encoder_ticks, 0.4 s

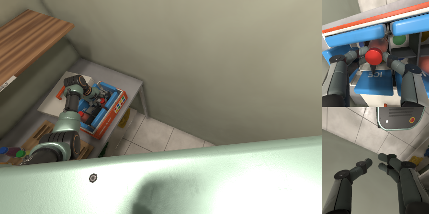R joints -43 0 109 0 -58 -90, 184 -238 836, 15 0 -99, -1 100 0, 12, tips 0 -15 146, 12 14 147, -12 14 147. L joints 25 13 58 21 -77 -54, 563 323 908, 12 -13 -98, -69 70 -18, 26, tips 0 21 144, 12 -21 146, -12 -23 146. Torso joints 928. Base. Camera 114 -6 1668, 44 -4 -90, -10 -100 0
1555,2050,3293,2052,1394,1020,12,0,-15,146,12,14,147,-12,14,147,2328,2197,2707,2284,1168,1432,26,0,21,144,12,-21,146,-12,-23,146,928,0,0,2048

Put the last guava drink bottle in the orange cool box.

1555,2050,3293,2052,1394,1020,12,0,-15,146,12,14,147,-12,14,147,2325,2199,2720,2285,1158,1436,33,0,26,144,12,-26,146,-12,-27,146,928,0,0,2048
